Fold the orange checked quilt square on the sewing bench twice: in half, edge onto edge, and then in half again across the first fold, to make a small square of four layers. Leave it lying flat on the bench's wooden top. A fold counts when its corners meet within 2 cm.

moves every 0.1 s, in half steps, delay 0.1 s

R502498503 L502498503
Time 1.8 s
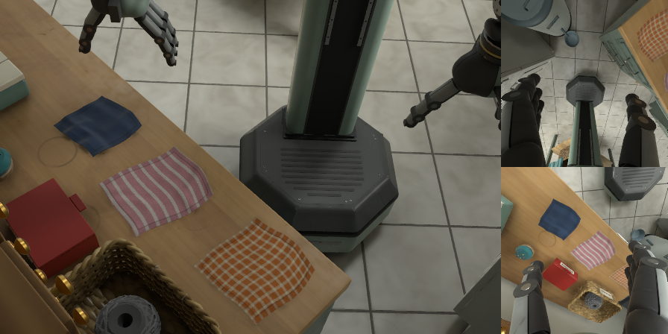C554 R455668434500600501600500499126t500425645i523574647m500574647r477574647e442575504 L589664394500600499400500501126t500576645i523426647m500426647r477426647e645572442

hold
R501502502500498500500
R503508500497496500500
R504512499496494498500e487524502
R506518498495492496500e482534503
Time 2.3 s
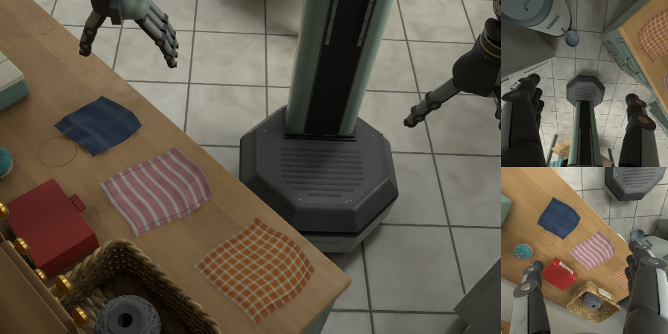C554 R455670433501600499600499503126t500425645i523574647m500574647r477574647e441578505 L589664394500600499400500501126t500576645i523426647m500426647r477426647e645572442

R506524495492490496500e481540504
R510530493489488496500e480544507
R513534490488486494500e479552508
R516538488486484495500e479560508
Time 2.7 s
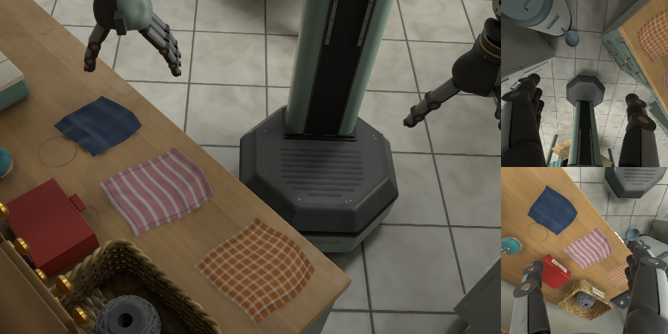C554 R457678431506599491599495513126t500425645i523574647m500574647r477574647e436588507 L589664394500600499400500501126t500576645i523426647m500426647r477426647e645572442

R519540488486484495500e479572508
R522542486484482495500e480584510
R527544483481482494500e484588512
R531546482481482494500e488590511
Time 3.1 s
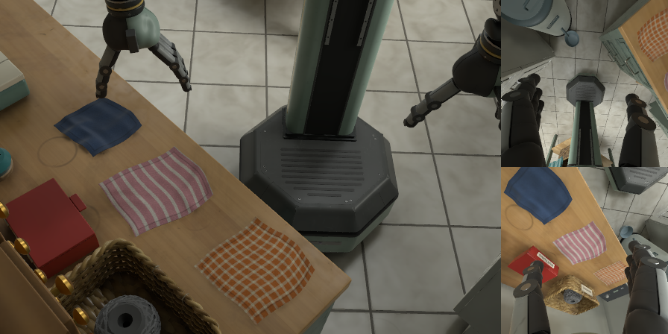C554 R462686427511598482597494525126t500425645i523574647m500574647r477574647e432606510 L589664394500600499400500501126t500576645i523426647m500426647r477426647e645572442

R537544483479482496500e493592510
R540542480478484497500e501598512
R546540478478484497500e507600510
R549538476479484498500e513602508
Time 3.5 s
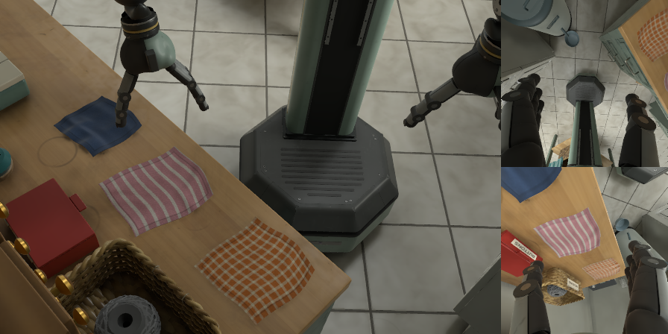C554 R471697421518593467592496539126t500425645i523574647m500574647r477574647e432628512 L589664395500600499400500501126t500576645i523426647m500426647r477426647e645572442

R551534475477486499500e522604506
R554530475477488499500e529606506
R553524478477488499500e538602504
R553520478478490501500e544598502
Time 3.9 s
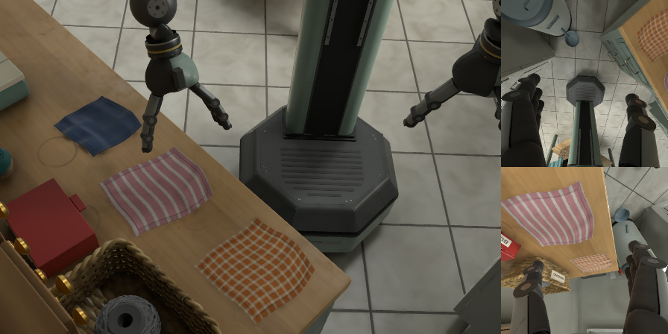C554 R481703415522587456588502547126t500425645i523574647m500574647r477574647e438650514 L589664394500600499400500501126t500576645i523426647m500426647r477426647e645572442

R553516478481492502500e549592499
R553512478481494502500e552586496
R550508480482494503500e553578498
R547506483484496502500e555570497
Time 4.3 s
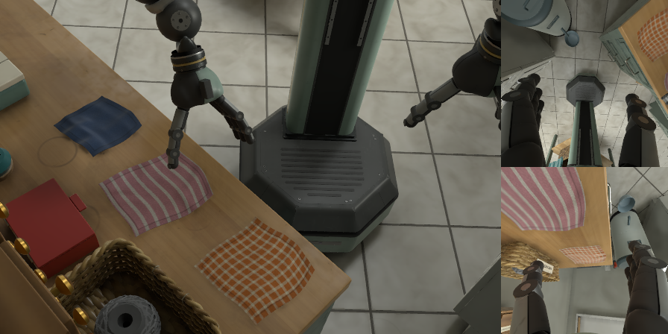C554 R493707409523580444585511551126t500425645i523574647m500574647r477574647e449669514 L589664394500600499400500501126t500576645i523426647m500426647r477426647e645572442

R542502483487498502500e554562495
R540500487488498501500e552554493
R536498488490498503500e549546496
R530498490491498502500e544538495
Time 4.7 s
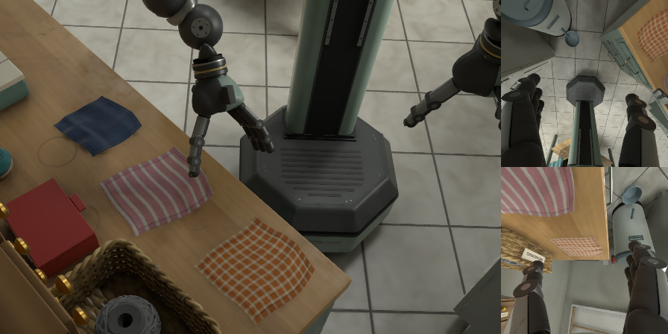C554 R501707406523575438584517552126t500425645i523574647m500574647r477574647e460681513 L589664394500600499400500501126t500576645i523426647m500426647r477426647e645572442

R527498493494498502500e538532494
R522498496494500502500e531524495
R518496497496500501500e525518497
R512498499e518512497
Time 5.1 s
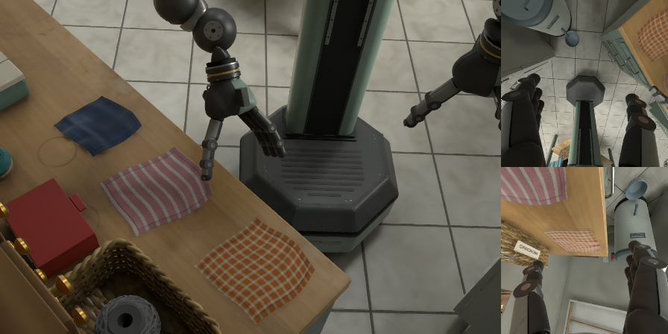C554 R506707404523573436584519551126t500425645i523574647m500574647r477574647e467687513 L589664394500600499400500501126t500576645i523426647m500426647r477426647e645572442

R506498501498500501500e509506496
hold
hold
hold
hold
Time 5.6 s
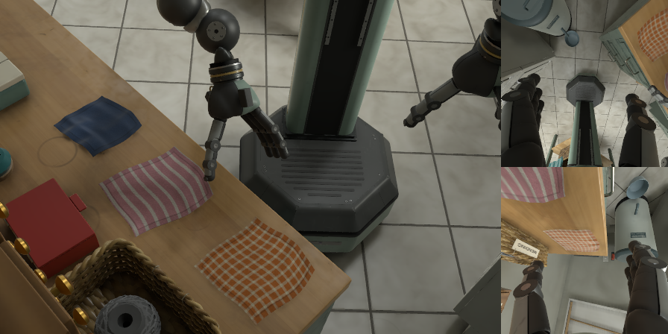C554 R506707404523573435584520551126t500425645i523574647m500574647r477574647e468687512 L589664394500600499400500501126t500576645i523426647m500426647r477426647e645572442

hold
R502496503
R504496505
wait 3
R503498500
R508502494501500502500
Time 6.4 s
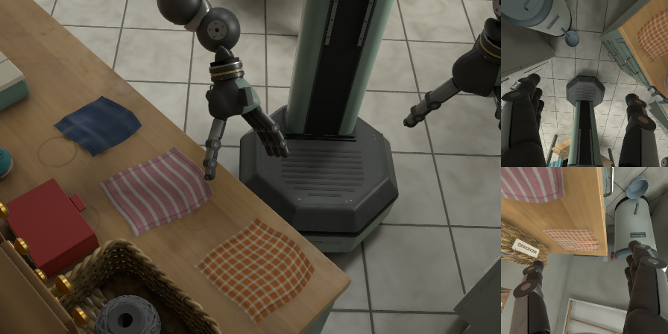C554 R506707405523573435584520551126t500425645i523574647m500574647r477574647e468687512 L589664394500600499400500501126t500576645i523426647m500426647r477426647e645572442

R515510484501502504500
R525520469502502509500
R536530458504502515500
R547534450506502521500
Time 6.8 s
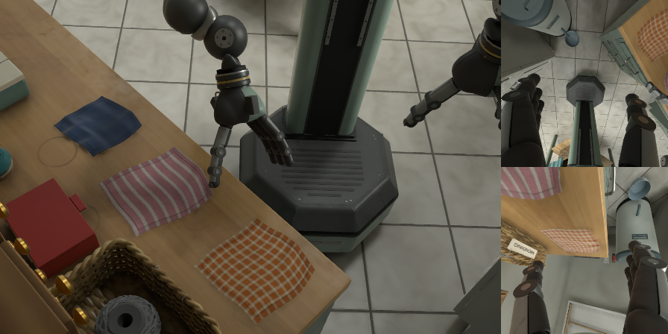C554 R510710399518575436583523551126t500425645i523574647m500574647r477574647e472689505 L589664395500600499400500501126t500576645i523426647m500426647r477426647e645572442

R555534449507500527500
R560530453508500531500
R559524459508498534500
R554514465506496535500
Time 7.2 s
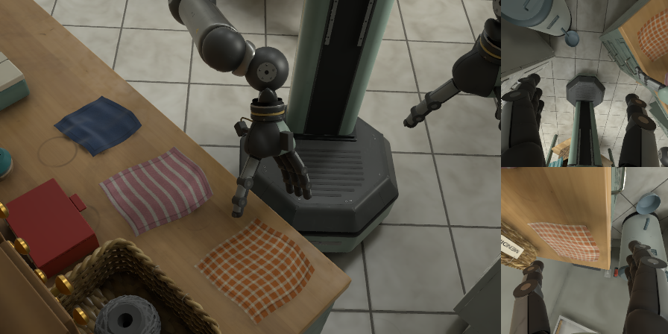C554 R521718388502581441577536553126t500425645i523574647m500574647r477574647e482690488 L589664394500600499400500501126t500576645i523426647m500426647r477426647e645572442

R547506473505496534500
R537500480504496529500
R525496487501498522500
R512496496500500513500
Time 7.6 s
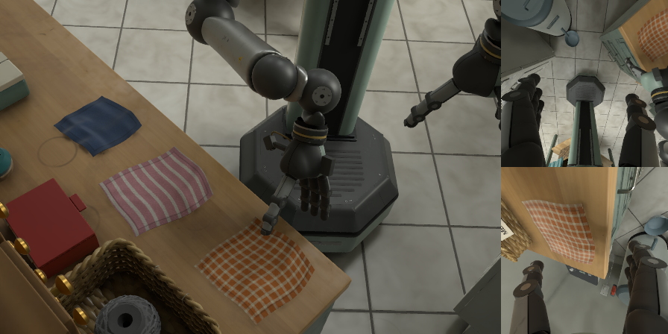C554 R530720382485581444565551557126t500425645i523574647m500574647r477574647e490687476 L590664394500600499400500501126t500576645i523426647m500426647r477426647e645572442

hold
R501496502
hold
hold
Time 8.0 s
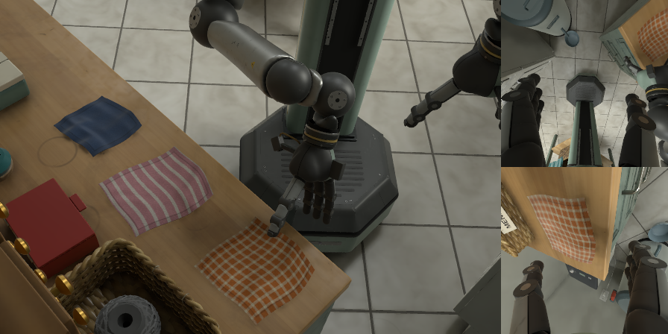C554 R531720382482581444563553557126t500425645i523574647m500574647r477574647e490687476 L589664394500600499400500501126t500576645i523426647m500426647r477426647e645572442

Rt500502500i500498500m500498500r500498500
Rt500503502i500498501m500498501r500498501
R500498503t500500499i500500499m500500499r500500499
Rt500501500i500499500m500499500r500499500
Rt500507502i500496501m500496501r500496501
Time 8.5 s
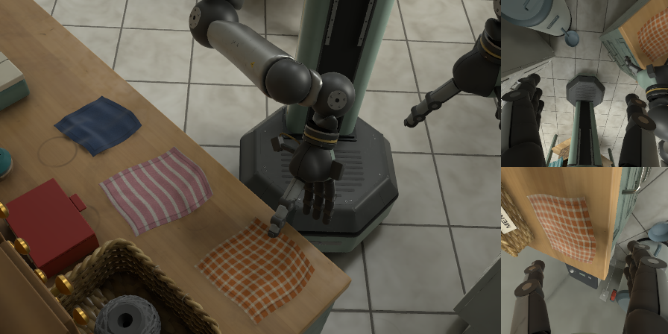C554 R531720382482581444563553557126t500427645i523572647m500572647r477572647e490687476 L589664394500600499400500501126t500576645i523426647m500426647r477426647e645572442

Rt500500499i500499500m500499500r500499500
R501498502t500504502i500498501m500498501r500498501
R501500502t500497498i500501499m500501499r500501499
R501502502t500501499i500498499m500498499r500498499
R501502502t500502498i500497499m500497499r500497499
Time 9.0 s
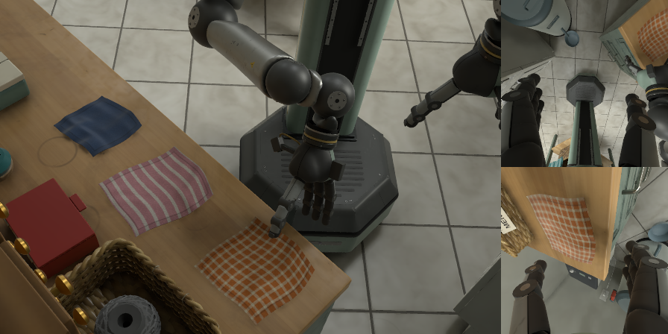C554 R531720382482581444563553557122t500429645i523569647m500569647r477569647e489687475 L589664394500600499400500501126t500576645i523426647m500426647r477426647e645572442

R501502502t500504500i500496500m500496500r500496500
R501504502t500504500i500495500m500495500r500495500
R500506503t500504500i500495500m500495500r500495500
R500508503i500495500m500495500r500495500
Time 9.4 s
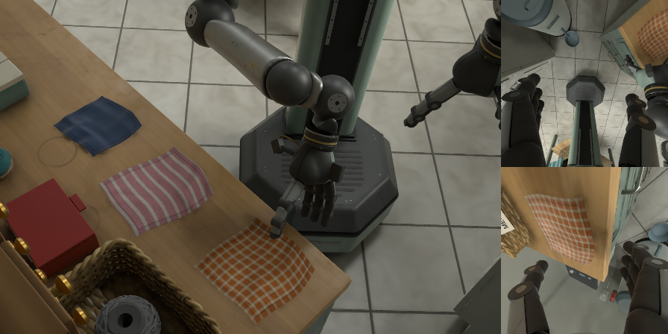C554 R531722382482581444563554557111t500434645i523563647m500563647r477563647e487686475 L590664394500600499400500501126t500576645i523426647m500426647r477426647e645572442

R501508502t500503500i500495500m500495500r500495500
R501508502i500496500m500496500r500496500
R501508502t500503500i500495500m500495500r500495500
R501508502t500503500i500496500m500496500r500496500
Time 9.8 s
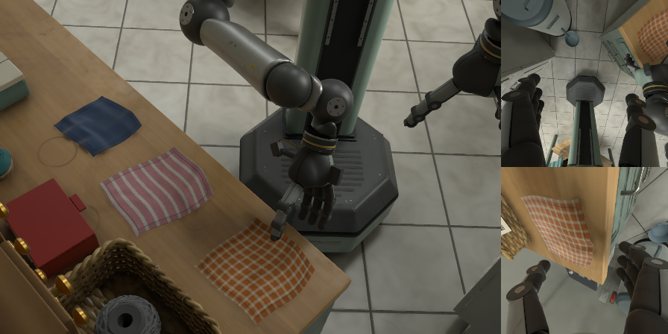C554 R531724381482581444563553557103t500437645i523558647m500558647r477558647e485684474 L589664394500600499400500501126t500576645i523426647m500426647r477426647e645572442

R500510503t500506500i500495500m500495500r500495500
R500512503t500504500i500496500m500496500r500496500
R501512502t500505499i500495500m500495500r500495500
R501512502i500496500m500496500r500496500
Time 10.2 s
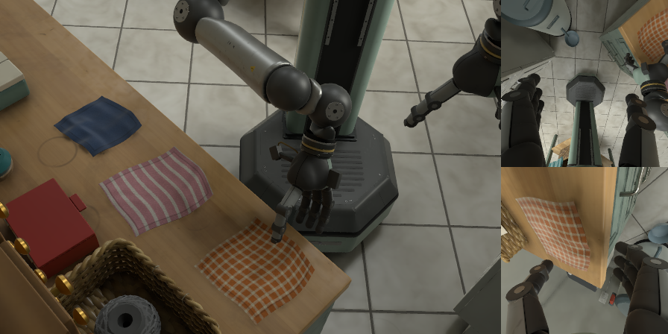C554 R531727381482581444563553557092t500442645i523552647m500552647r477552647e482682473 L589664394500600499400500501126t500576645i523426647m500426647r477426647e645572442

R501512502t500505499i500495500m500495500r500495500
R501512502t500504500i500496500m500496500r500496500
R501514502t500506500i500495500m500495500r500495500
R501516502t500504500i500496500m500496500r500496500
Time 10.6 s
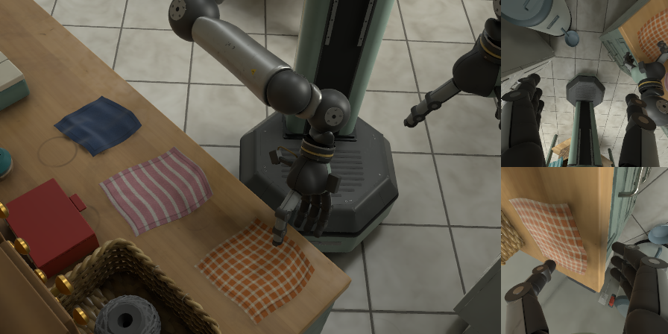C554 R531730381482581444563553557084t500446645i523548647m500548647r477548647e480680472 L589664394500600499400500501126t500576645i523426647m500426647r477426647e645572442

R501516502t500504500
R500520503t500504500
R500524503t500505500
R501522502t500502500i500498500m500498500r500498500
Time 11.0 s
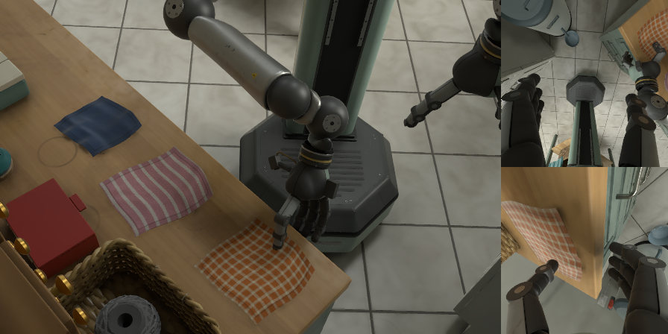C554 R531736381482581444563553557077t500451645i523546647m500546647r477546647e478678471 L589664394500600499400500501126t500576645i523426647m500426647r477426647e645572442

R498516501t500499500i500499500m500499500r500499500
R500512503t500500501
R501508502t500502500i500501500m500501500r500501500
Rt500503500i500501500
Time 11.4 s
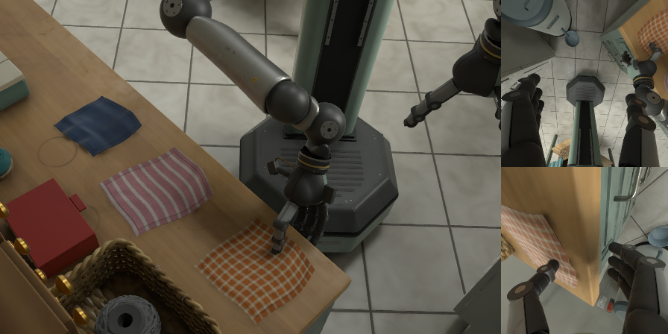C554 R531738381482581444563554556077t500450645i523545647m500545647r477545647e477676470 L589664395500600499400500501126t500576645i523426647m500426647r477426647e645572442

Rt500504500i500501500
Rt500505500i500499500
Ri500499500
R504500505t500505500
R508498507t500506500
R511496512
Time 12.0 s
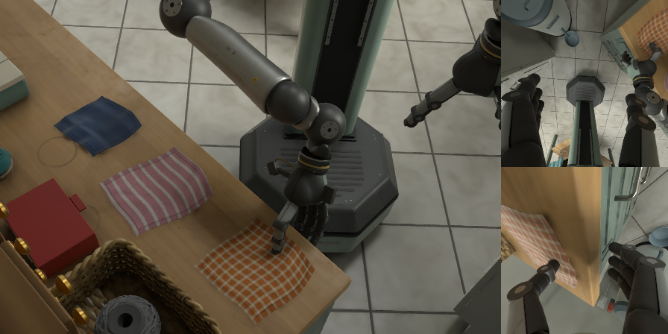C554 R531738381482580444563554556076t500451645i523545647m500545647r477545647e477677470 L589664394500600499400500501126t500576645i523426647m500426647r477426647e645572442

R518496517
R523498521t500504500
R524500522
R525500524
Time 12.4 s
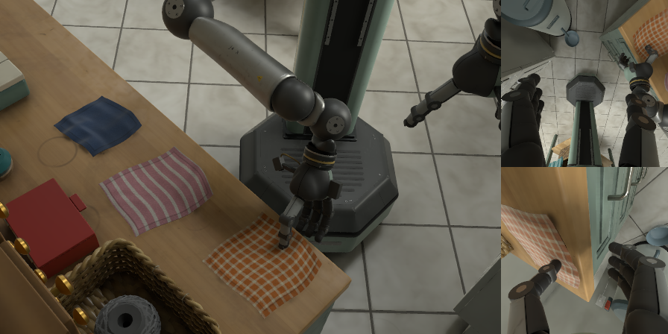C554 R535738385482581444563554557073t500454645i523545647m500545647r477545647e478678471 L589664395500600499400500501126t500576645i523426647m500426647r477426647e645572442

R524500522
R520500520
R516500515
R511500512t500502500
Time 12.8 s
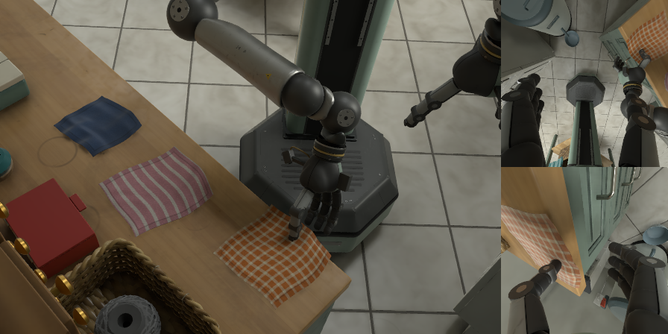C554 R539737389482581444563554557073t500454645i523545647m500545647r477545647e480680472 L590664394500600499400500501126t500576645i523426647m500426647r477426647e645572442

hold
Rt500502501
hold
Rt500502501
Rt500501500
R500494500
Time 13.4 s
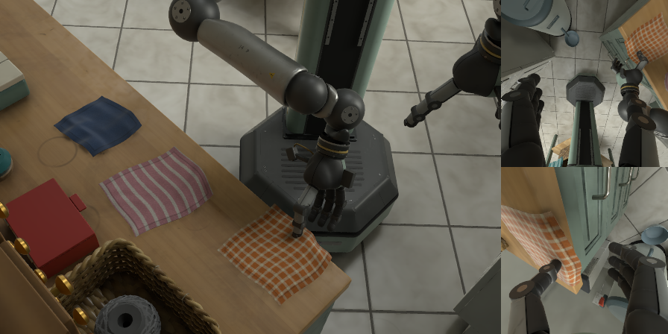C554 R540737390482581444563554557073t500454645i523545647m500545647r477545647e481680472 L590664395500600499400500501126t500576645i523426647m500426647r477426647e645572442

R500486500i500499500m500499500r500499500
R499486498497500502500
R496494495492500509500t500504500i500497500m500497500r500497500
R494500495490500513500t500502500
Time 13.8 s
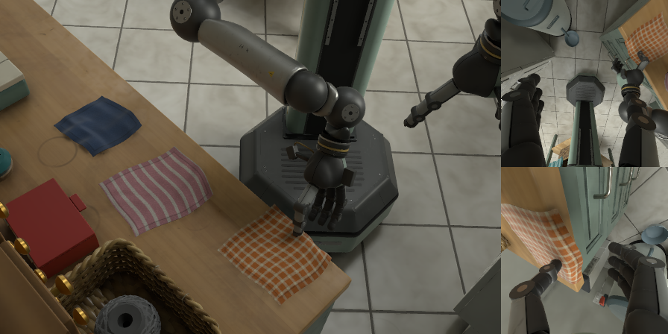C554 R540736389481579442562556556072t500455645i523544647m500545647r477545647e480679471 L589664394500600499400500501126t500576645i523426647m500426647r477426647e645572442

R492500496488500511500t500505500i500495500m500495500r500495500
R495500496488498511500t500504500i500495500m500495500r500495500
R492500496490498513500t500505500i500495500m500495500r500495500
R494498495490500513500t500505500i500495500m500495500r500495500
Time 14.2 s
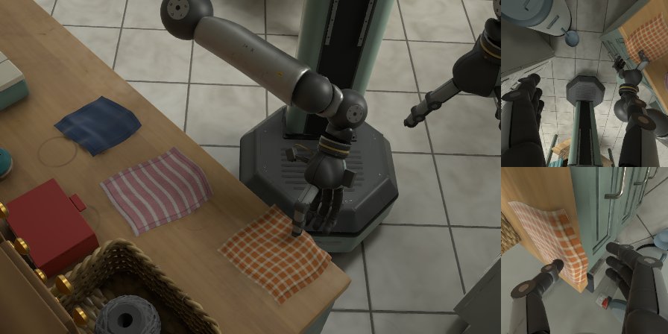C554 R538736388473571435555567551062t500460645i523539647m500539647r477539647e477671463 L589664394500600499400500501126t500576645i523426647m500426647r477426647e645572442

R495498496488500511500t500505500i500495500m500495500r500495500
R495500496488500511500t500505500i500495500m500495500r500495500
R494500495490500513500t500505500i500495500m500495500r500495500
R495498496491500512500t500505500i500495500m500495500r500495500
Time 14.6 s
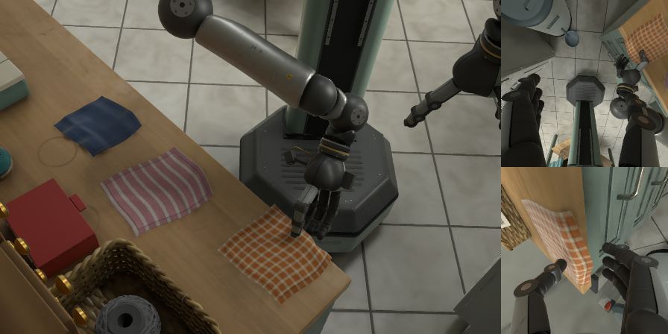C554 R537736386467563429548575545051t500465645i523533647m500534647r477534647e479664457 L589664394500600499400500501126t500576645i523426647m500426647r477426647e645572442

R495496496488498511500t500505500i500495500m500495500r500495500
R496498498488498511500t500506500i500495500m500495500r500495500
R499496498490500513500t500506500i500495500m500495500r500495500
R501496502491502512500t500506500i500495500m500495500r500495500
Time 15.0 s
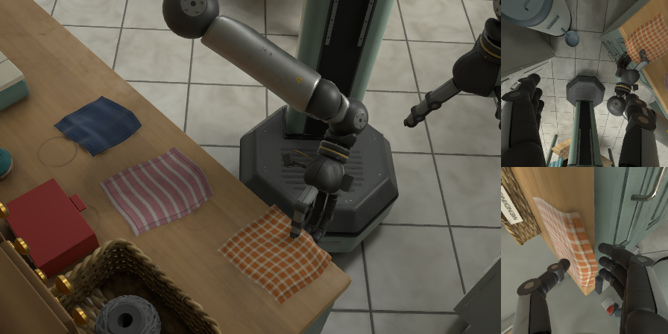C554 R536736385463555425542582539042t500469645i523528647m500529647r477529647e482660451 L589664394500600499400500501126t500576645i523426647m500426647r477426647e645572442

R502496503492500509500t500506500i500495500m500495500r500495500
R502496503494500505500t500506500i500495500m500495500r500495500
R504496505t500505500i500495500m500495500r500495500
R504494505t500505500i500499500m500495500r500495500
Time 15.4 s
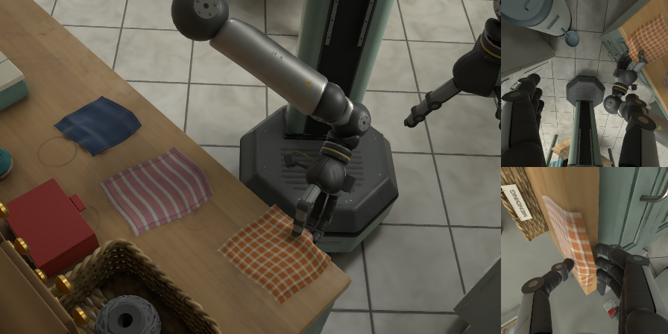C554 R536735386460548422537586535029t500476645i523525647m500523647r477523647e485659449 L590664394500600499400500501126t500576645i523426647m500426647r477426647e645572442

R504494505t500505500m500495500r500495500
R502496506t500505500m500495500r500495500
R504494505t500502500i500498500m500499500r500499500
R502494503t500505498i500495499m500498499r500498499
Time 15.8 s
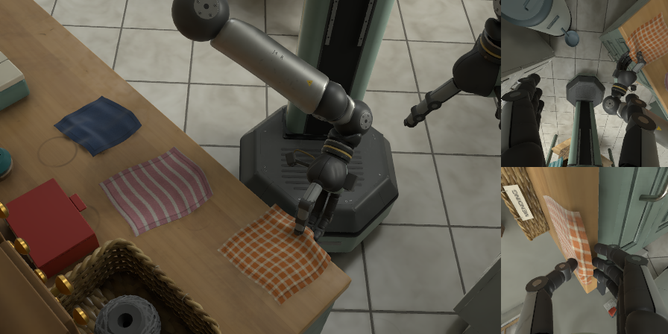C554 R536734386460549422537586535018t500482645i523523647m500518647r477518647e485659449 L590664394500600499400500501126t500576645i523426647m500426647r477426647e645572442

R502494503t500508497i500492498m500497499r500497499
Rt500509497m500496499r500496499
hold
Ri500497500m500497500r500497500
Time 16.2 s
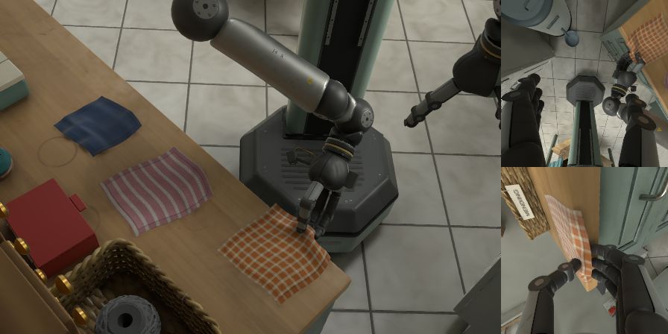C554 R537734386460549422537586535009t500488643i523516645m500515646r477515646e485659450 L590664394500600499400500501126t500576645i523426647m500426647r477426647e645572442

Rt500503499i500497500m500497499r500497499
hold
R505498506t500502500i500498500m500498500r500498500
R512498513t500502500
R521496522i500499500r500498500
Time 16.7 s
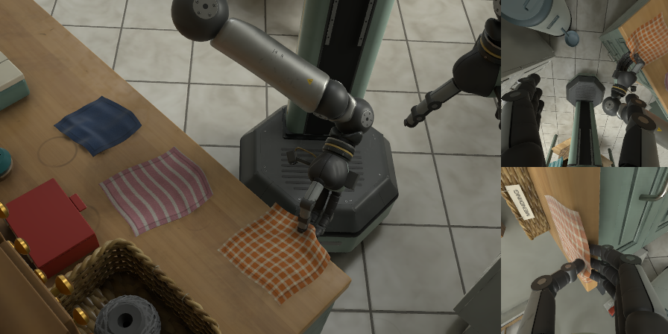C554 R538734388460549422537586535002t500492642i523513645m500512645r477512645e485660450 L589664394500600499400500501126t500576645i523426647m500426647r477426647e645572442

R526496525t500502500i500498500m500498500
R525498524r500498500
R519498518t500502500i500498500m500498500r500498500
R510496510i500498500m500498500r500498500
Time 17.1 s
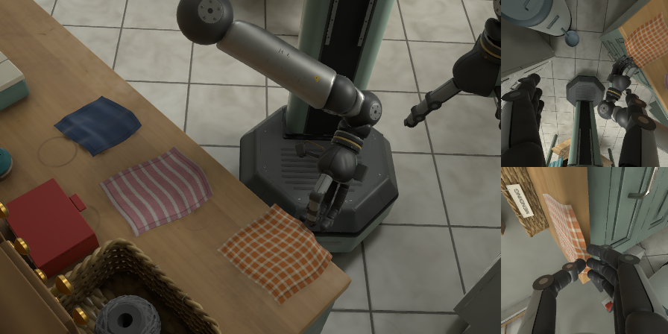C554 R543733392460549422537586535000t500494642i523511645m500510646r477510645e488663450 L590664395500600499400500501126t500576645i523426647m500426647r477426647e645572442

R504498505t500496503i500501501m500500501r500501501
Rt500499503i500498501m500497501r500498501
Rt500500502i500497501
Rt500502501m500495500r500496500
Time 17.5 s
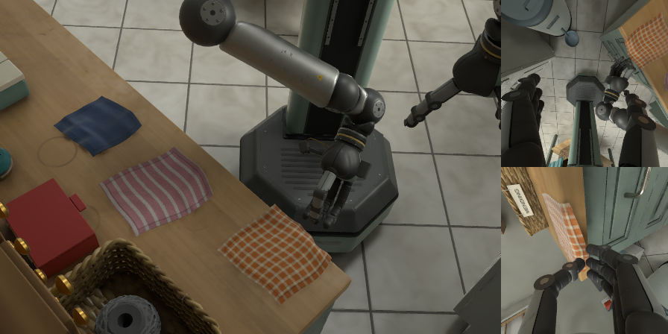C554 R543733393460549422537586535000t500492645i523509647m500508647r477508646e488663450 L590664394500600499400500501126t500576645i523426647m500426647r477426647e645572442

Rt500502500i500495500m500495500r500496500
Rt500501500i500499500m500499499r500501500
Rt500505498i500498499m500497498r500499499
hold
Rr500499500
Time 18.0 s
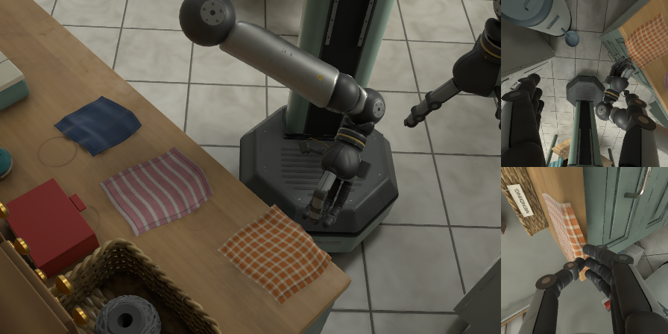C554 R543733393460549422537586535000t500494645i523506646m500508647r477506646e488663450 L590664394500600499400500501126t500576645i523426647m500426647r477426647e645572442

R498498501502506503500t500502499i500501500m500497499
R497500500505512506500t500499500m500498500r500501501
R497502500505516506500t500494500i500505501m500502500r500505501
R494500499503516508500t500497500i500501500m500499499r500502500
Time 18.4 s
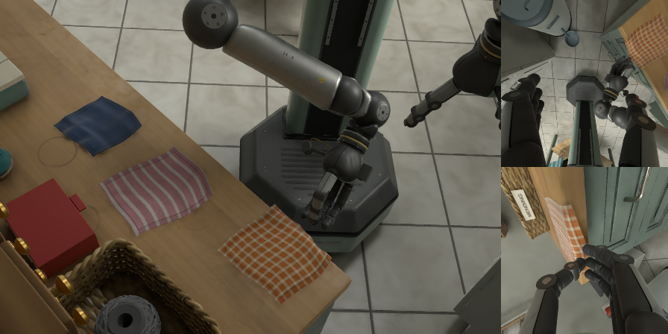C554 R542734392451549428537586534000t500491645i523508646m500509647r477508647e490668453 L590664394500600499400500501126t500576645i523426647m500426647r477426647e645572442

R494500499503514508500t500495500i500503500m500502499r500504500
R493500498505512506500t500498500i500501500m500501500r500501500
R495500496505510506500t500496500i500504500m500505500r500504500
R495500496504510505500t500499500i500501500m500502500r500501500
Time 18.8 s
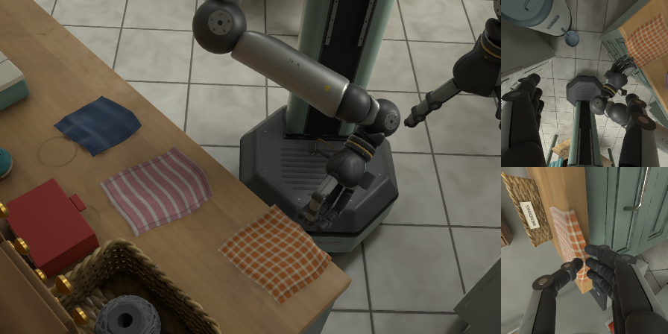C554 R541734391443549434536587534005t500488645i523511646m500511646r477511646e494672455 L590664394500600499400500501126t500576645i523426647m500426647r477426647e645572442

R493502498502508503500t500496500i500504500m500504500r500504500
R493502498501506502500t500498500i500501500m500501500r500501500
R493500498501504502500t500495500i500505500m500504500r500505500
R493500498t500499500i500501500m500501500r500501500
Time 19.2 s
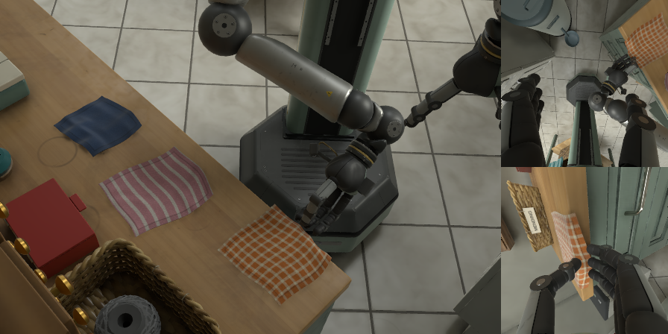C554 R539735391439549438536587534010t500485645i523513646m500513646r477513646e496673456 L590664394500600499400500501126t500576645i523426647m500426647r477426647e645572442

R492502496t500496500i500504500m500504500r500504500
R492504493t500499500i500501500m500501500r500501500
R492504493t500495500i500505500m500505500r500505500
R492502493t500499500i500501500m500501500r500501500
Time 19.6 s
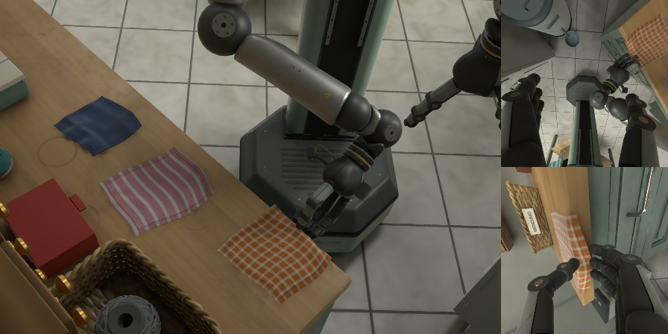C554 R537736389439549438536587534017t500482645i523517646m500517646r477517646e495673456 L590664394500600499400500501126t500576645i523426647m500426647r477426647e645572442

R491500492t500496500i500504500m500504500r500504500
R491500492t500499500i500501500m500501500r500501500
R487498490t500495500i500504500m500504500r500504500
R483498488t500497500i500501500m500501500r500501500
